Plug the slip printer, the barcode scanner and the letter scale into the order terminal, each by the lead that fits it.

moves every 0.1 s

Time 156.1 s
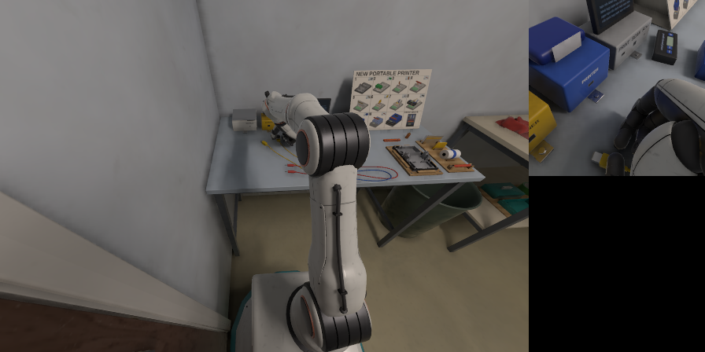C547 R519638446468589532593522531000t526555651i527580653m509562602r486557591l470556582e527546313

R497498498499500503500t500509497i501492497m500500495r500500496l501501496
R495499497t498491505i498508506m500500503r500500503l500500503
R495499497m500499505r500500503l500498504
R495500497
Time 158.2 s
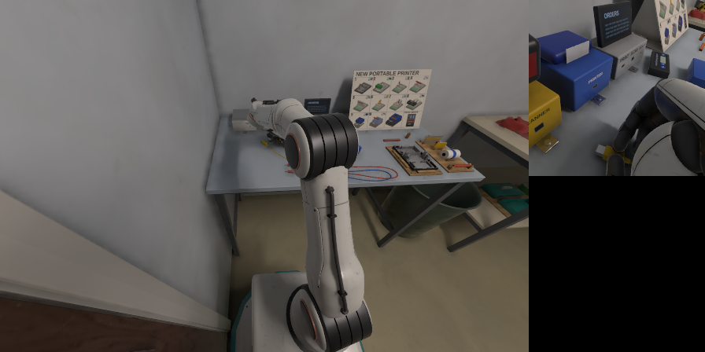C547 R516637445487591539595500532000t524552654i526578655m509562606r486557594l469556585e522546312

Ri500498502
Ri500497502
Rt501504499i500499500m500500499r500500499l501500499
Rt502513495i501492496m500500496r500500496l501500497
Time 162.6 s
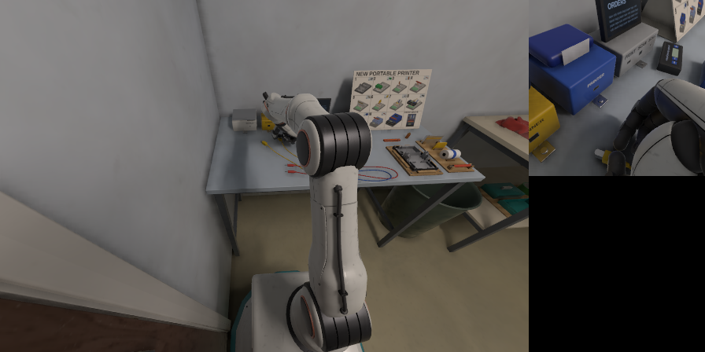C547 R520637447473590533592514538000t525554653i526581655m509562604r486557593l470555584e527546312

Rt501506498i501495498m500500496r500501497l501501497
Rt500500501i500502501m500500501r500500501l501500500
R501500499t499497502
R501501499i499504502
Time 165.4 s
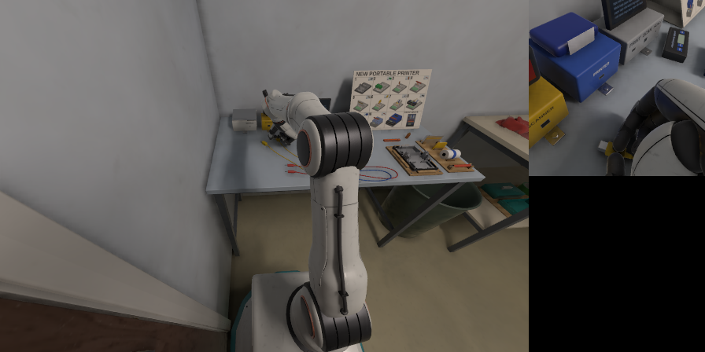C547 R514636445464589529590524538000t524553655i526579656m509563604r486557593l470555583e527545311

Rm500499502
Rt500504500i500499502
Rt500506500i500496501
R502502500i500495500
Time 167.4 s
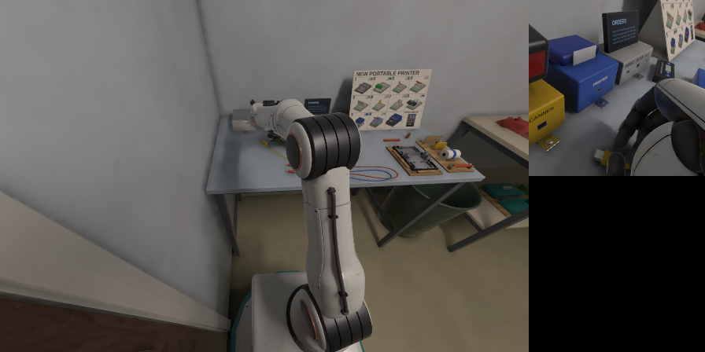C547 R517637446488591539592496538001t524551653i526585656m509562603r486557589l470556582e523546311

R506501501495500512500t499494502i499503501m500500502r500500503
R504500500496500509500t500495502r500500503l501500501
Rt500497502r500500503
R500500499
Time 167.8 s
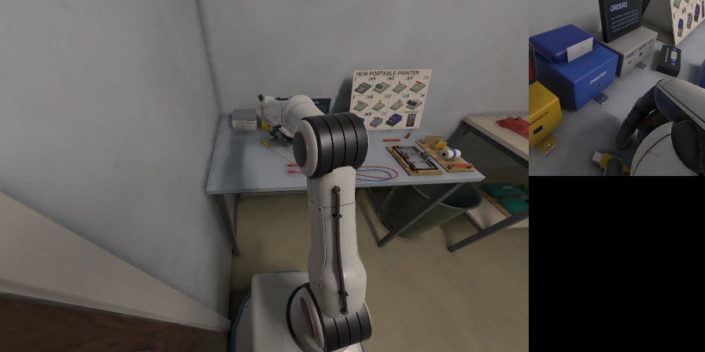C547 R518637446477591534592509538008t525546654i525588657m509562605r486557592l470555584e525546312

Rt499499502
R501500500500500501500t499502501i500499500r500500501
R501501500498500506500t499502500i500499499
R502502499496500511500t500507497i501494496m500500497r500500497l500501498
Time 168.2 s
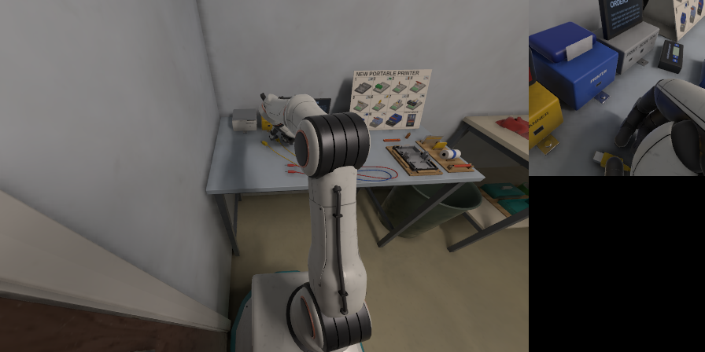C547 R517637446471590532591516538006t524548654i525587656m509562605r486557594l470555584e526546312

R501502499496500510500t501513494i502488493m500499495r500500496l501500496
R500500499497499506500t502516492i503486492m500500495r500500496l501501496
R498498498t501511495i502490495m500500495r500500496l501501496
R498498498500500501500t501505499i501496500m500500496r500500496l501501496
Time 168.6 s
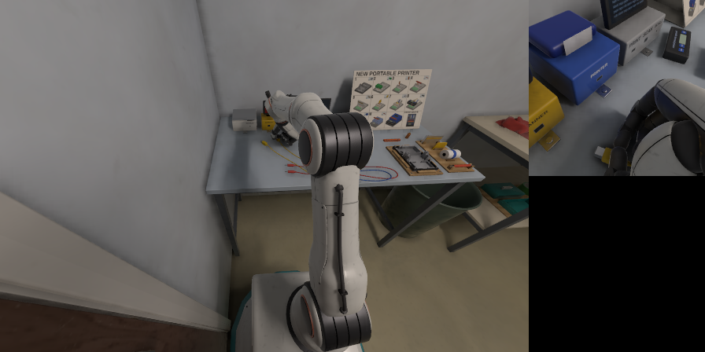C547 R517638446464589528589524538000t526560649i527576650m509561599r486557588l470556580e528546312

R497499497t499490505i498509506m500500503r500500503l500498504
R497500498t499490505i498510506r499500504l500498504
R497501498501500499500r500499504
R498505498501500497500i498506504m500500503r500500503l500500502
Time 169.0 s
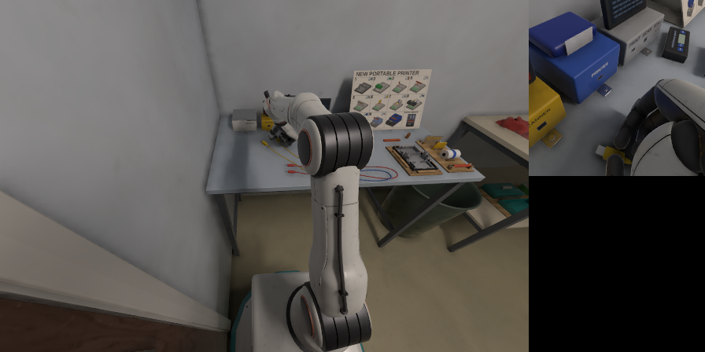C547 R515637445465589530590523538000t525550654i526582654m509561602r486556591l470555582e527546312

R498506498502500493500i498506504m500500503
R498506498504500488500i498506505m500501503l500501502
R498506497505500486500
R498506497505500488500i498506506
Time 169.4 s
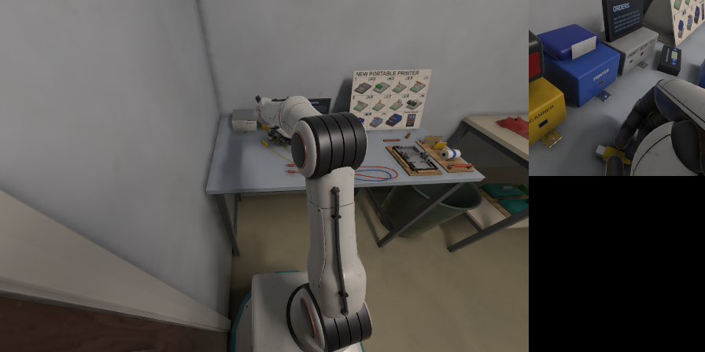C547 R516637446480591536592505539002t525550655i526583655m509562605r486557593l470555585e524545311

R499506497503500492500
R500506498i498506506
hold
hold
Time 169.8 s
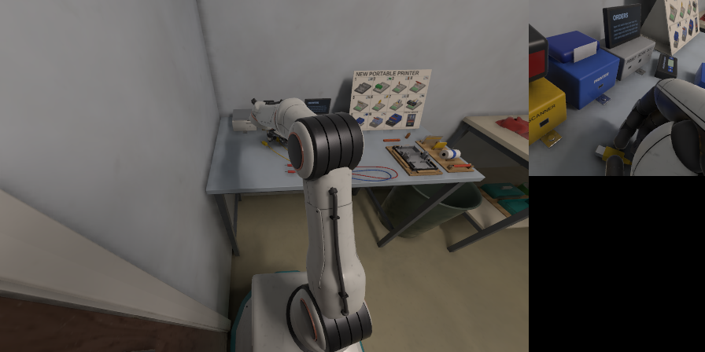C547 R516637446484591538592500539002t525550655i526583656m509562605r486557593l470556585e523545311

R499505498502500494500
R499503498505500489500
R499504499504500489500
R500505500503500493500
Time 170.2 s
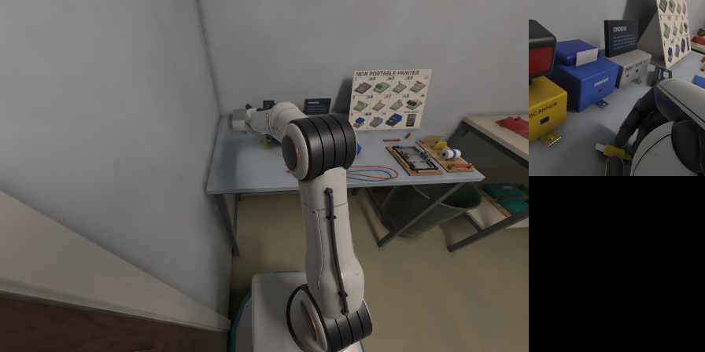C547 R516638445496591542591485539005t525550655i524589661m509562605r486557593l470556585e521546311

R502503500501500499500i501499498
R503501500499500504500i501498497
R503501500497500509500i501498497
R503501500495500511500
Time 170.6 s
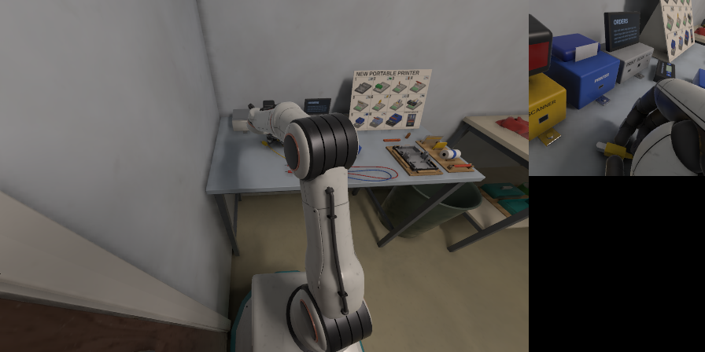C547 R516639446489591540592494539004t525550655i525587658m509562605r486557593l470556585e521546311

R502499499497500507500
R501498499499500503500
hold
hold
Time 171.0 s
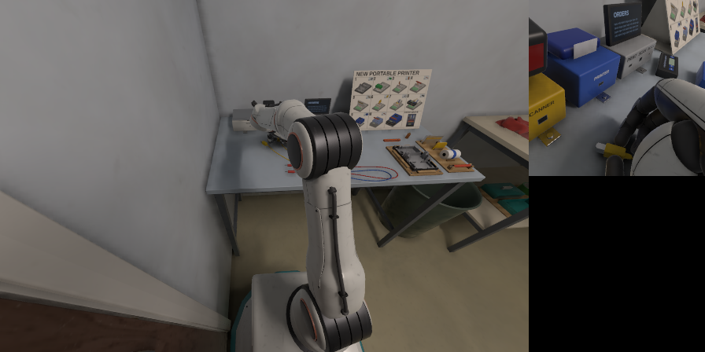C547 R516639446485591538592499539003t525550655i525586657m509562605r486557593l470556585e523546311

R500492499t500497500i500503500
R500484498499500502500t500495500i499505500
R498482497496500508500
R497487497494499513500
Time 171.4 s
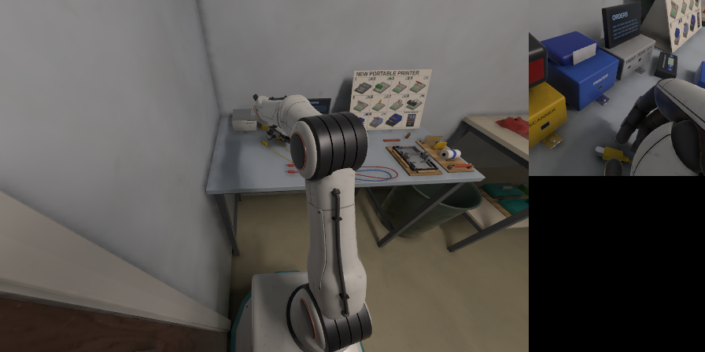C547 R515634445478591535592507539010t524545655i525591657m509562605r486557593l470556585e524545310

R498492498496499510500
R500496499
R500499499
hold
hold
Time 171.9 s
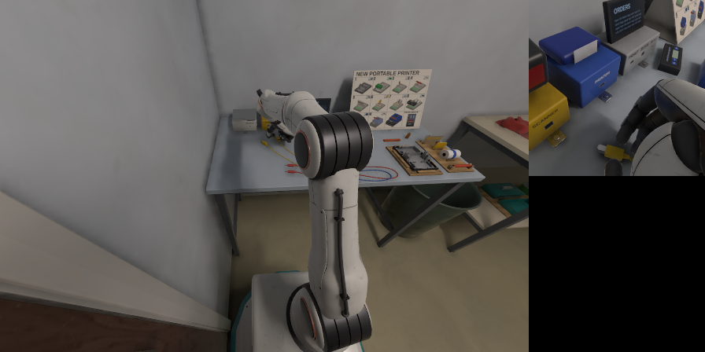C547 R514633444472591532591514540011t524545655i525591657m509562605r486557593l470556585e525544309

hold
R508503503500496500500t500507500i500497500
R514505506500492500500
R512504504500494501500i501497500
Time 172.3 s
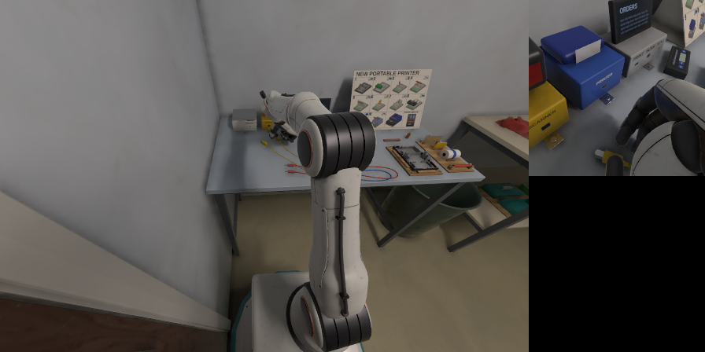C547 R516634446471591530588514545005t524550655i525589657m509562605r486557593l470556585e527544310

Ri501497500
Ri500497500
R500500500t500501500i500497500
R500502500t500501500i500497499
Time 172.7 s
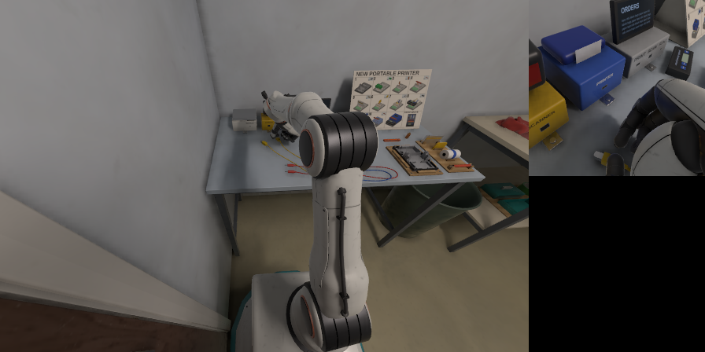C547 R517635446469590530587514546001t525552655i525586658m509562605r486557593l470556585e528544310

R501504499t500502498i500497497m500500499r500500499l500500499
R501504499t500501500i500500499m500500501r500500501l501500500
R501504499t500501499i500500499m499500500r499500500l501500500
R500502499t501507497i501495497m500500497r500501497l500500497
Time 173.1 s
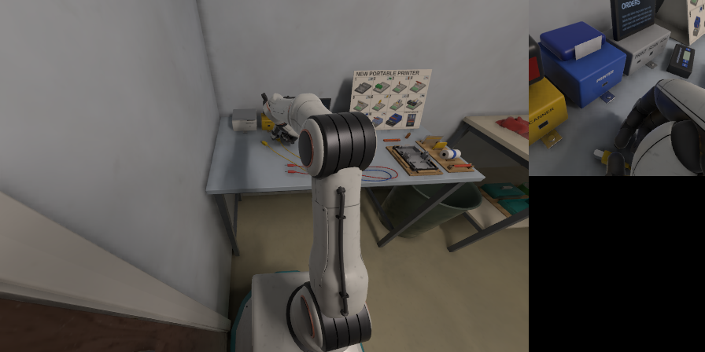C547 R517637446469590530587514546000t525554654i526584655m509562605r486557593l470556584e527545310

Rt501512494i502489494m500499495r500500496l501500496
Rt501512494i502489494m500500495r500500496l501501496
Rt501507497i501493498m500500495r500500496l501501496
Rt499492504i498509505m500500506r500500504l500499504
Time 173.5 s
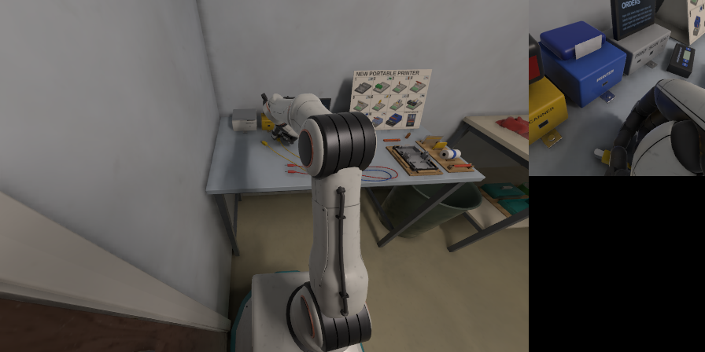C547 R517637446469590530588514546000t525561651i527578653m509562598r486557588l470556579e527545311

R501500499t499494503i499507504m500500505r500500504l500499504
R501501499t499493503i499505503
Rt500495502m500501502r500500502l500500502
R500501499t499495502m500500502l500500501
Rt499496502
Rt499496502
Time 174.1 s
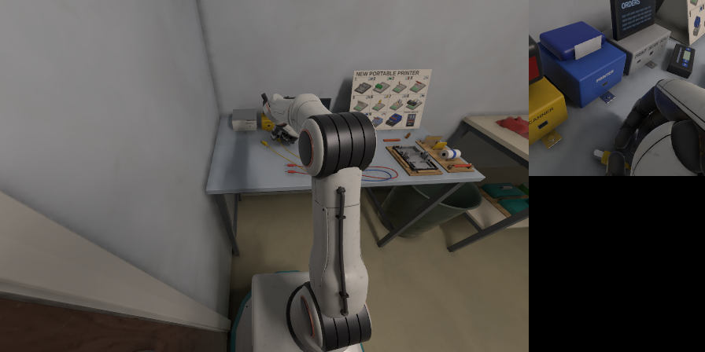C547 R517637446469590530588514546000t525554653i525584657m509562605r486557594l470555585e527545311

Rt499497503
R498500498t499497503
R496500497
R495500496
R495501496
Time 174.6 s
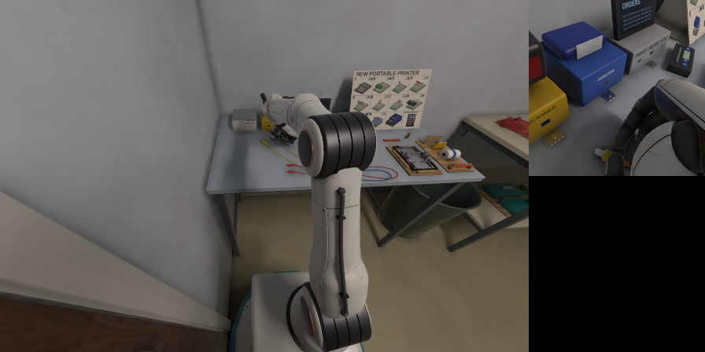C547 R516636446469590530588514546000t525552655i525584657m509562605r486557594l470555584e527544310

R496502497501499498500
R497501498501499497500t499499501
R497499497502500496500t499501500
R495499496503500495500t500503498i500502500
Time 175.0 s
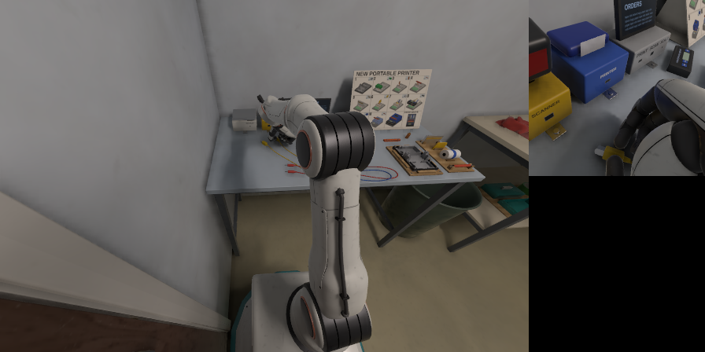C547 R515637445472591531588511547001t524550656i525584657m509562605r486557594l470555584e526544309

R494499496503500494500t501506496i500498498m500500497r500501498l501501498
R494499496504500493500t501505497m500500496r500500496l501501497
R495499497i501497499m500500496r500500496l501500496
R497500497t501502499i501497499m500500496r499500496l500500497
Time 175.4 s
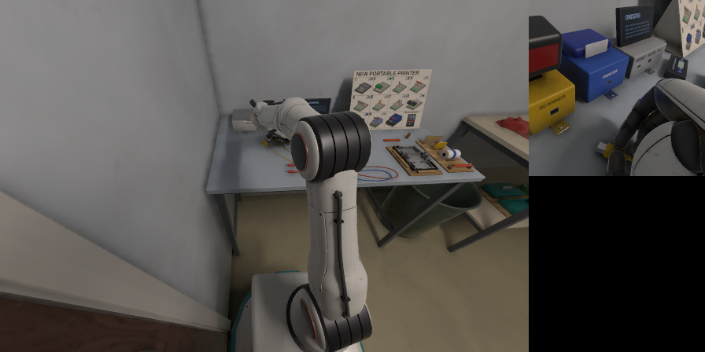C547 R513637444480591535588501548000t524556653i526583655m509562602r486557591l470556582e524543308

R499500499497500505500m500500496r499501497l500501497
R501500500494500510500t500502499i500498499m500500497r500501497
R504498501493500514500t500503499i500498499m500501497r500501497l500501498
R504497500493500515500i500497499m500501497r500501497l500501498
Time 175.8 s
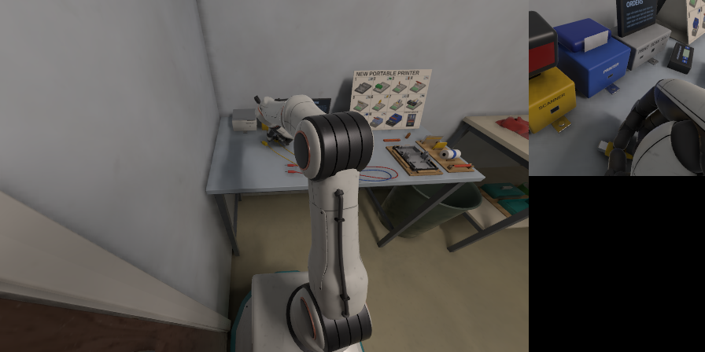C547 R512637443469590530587514546000t525559652i527579653m509562597r486558586l470557578e526544309

R503497500495500510500t500503499m500501496r500501497l500501497
Rt499494503i499503503m500500505r500499504l500499504
hold
R500499499
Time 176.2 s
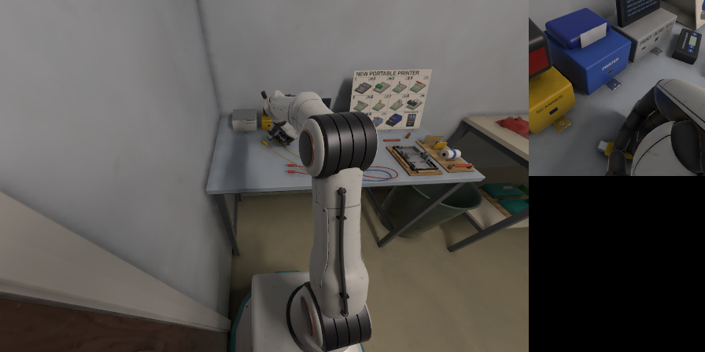C547 R512636443462589526586524546000t524555654i526580655m509562599r486557588l469557580e528544310

Ri500501502m499500503r500500503l500500502
Rt500504500i500499501m499499505r500500505l501499504
R501501500t500505500i500497501
R502501500t500505500i500497501m500500503
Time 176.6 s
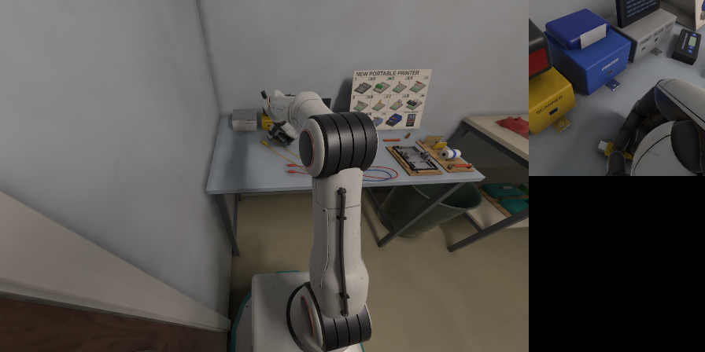C547 R512636443462589526586524546000t524556655i526580656m509561604r486557593l469556584e528544310

R502501500501500498500i500497501
R502501500503500494500t500499500i500501501
R501502499506500489500t501508495i501494496m500500498r500500498l500500498
R500502498508500486500t503516490i503487491m500499495r500500496l501500496
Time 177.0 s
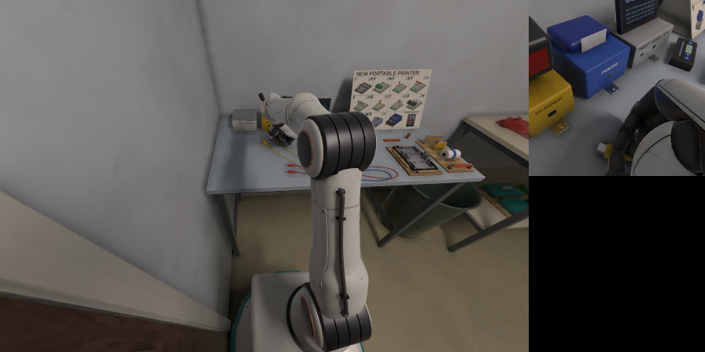C547 R513637444469591529587514547000t524558654i527576656m509561605r486557593l470556584e526544309

R498502498508500485500t504521487i504482488r500500496l501501496
R497500499508500486500t503519489m500500495r500500496l501501496
R498499499505500491500i502483491m500500495r500500496l501501496
Rm500500496r500501496
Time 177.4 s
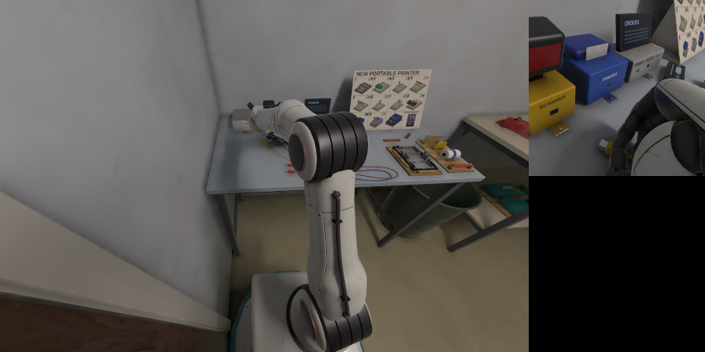C547 R513637444486591538588493547000t524560653i527575654m509561598r486557588l470557579e523544308

R501500499m500500496r500501496l500501497
Rt504519489i503483490m500500496r499501496l500501497
Rm500500496r499501496l500501497
hold
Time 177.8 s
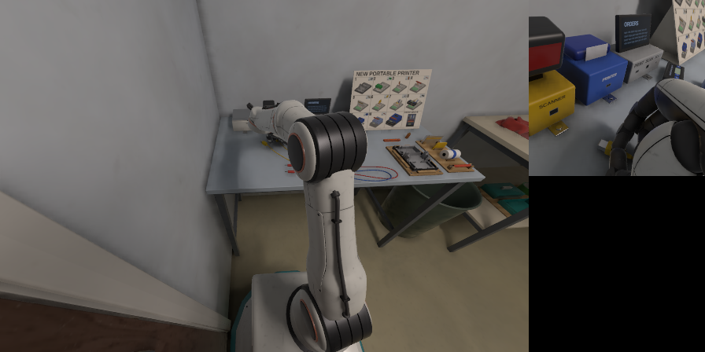C547 R513637444487591539588493547000t524560653i527575654m509561593r486558583l470558575e523544308

R503499501t503516491i502486492m500501500r500500499
R507498503501500499500t501503496i500497497m500500503r500500504l501499502
R509499504500500500500t500490501i498509501m500501511r500499506l500499505
R508499503498500503500t500486501i498513502m500502511r500499511l501498509
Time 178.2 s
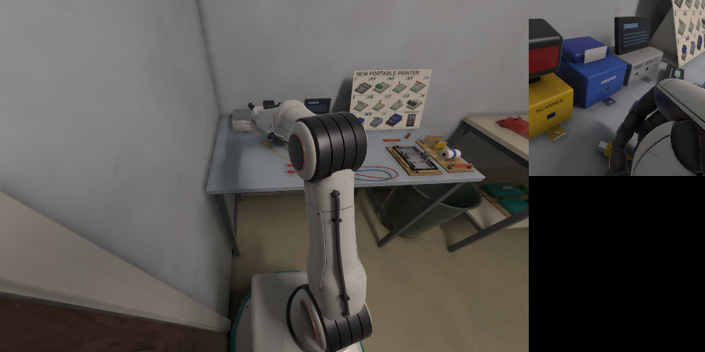C547 R515637445487591539588493547000t524558652i527577654m509561596r486558585l470557577e523544309

R507500502496500508500t500488503i498511503m500500503
R506500501494500512500t500494501m500500503r500501504l501498504
R505501501495500510500m500500503r500500501l500499502
R502500500i499501501l500500501
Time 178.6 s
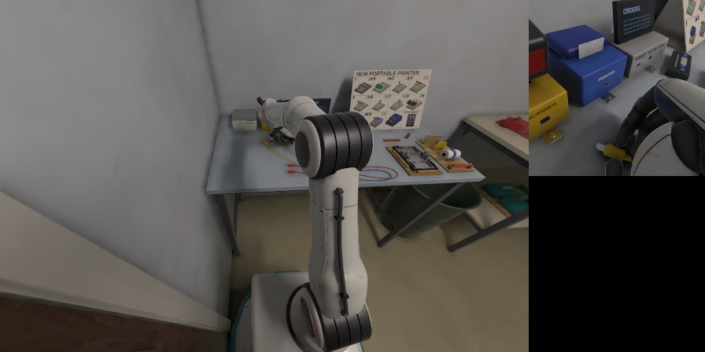C547 R517638446476591533588507547007t524546655i525588657m509562603r486557593l470555584e526545310

Rm500500502
Rt500501500
Rt500499500i500500499
R500496499i500501499
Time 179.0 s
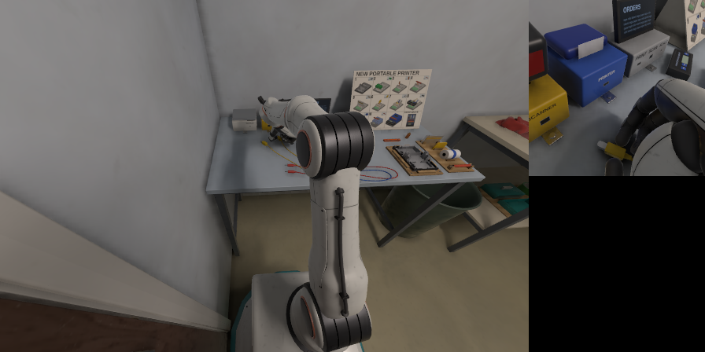C547 R517638446474591532588509547008t524546654i525588657m509562605r486557594l470555585e526544310

R500491499
R499488498499501502500
R496489497498503504500
R495491497498503504500
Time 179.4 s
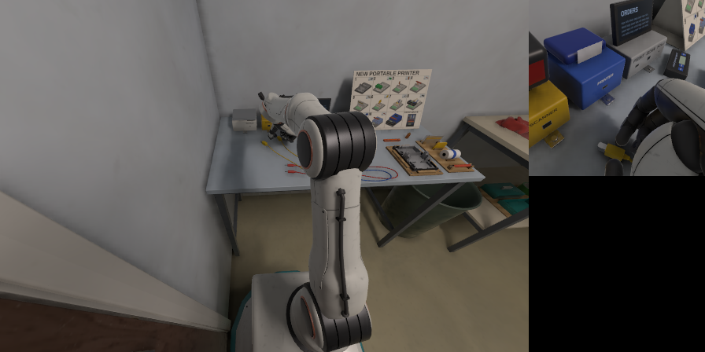C547 R516634446473591532588511546009t524545654i525589656m509562606r486557594l470555585e526544309

hold
hold
R502500500t500501500
R510500504t500505500i500496500
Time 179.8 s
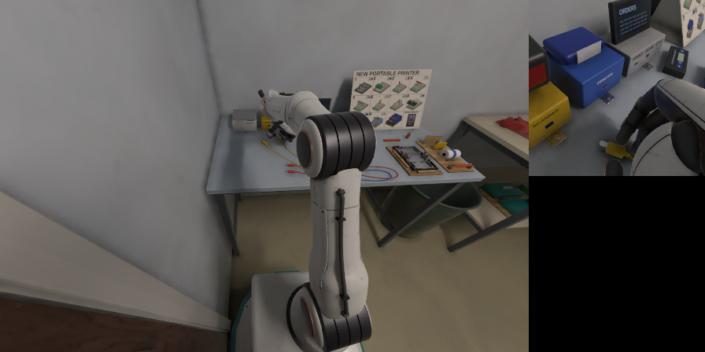C547 R515633445471591531589514544009t524545655i525589656m509562606r486557594l470555585e526544309

R516501507500501501500
R513501505i500496500
Rt500502500i500496500
Rt500502500i500496500
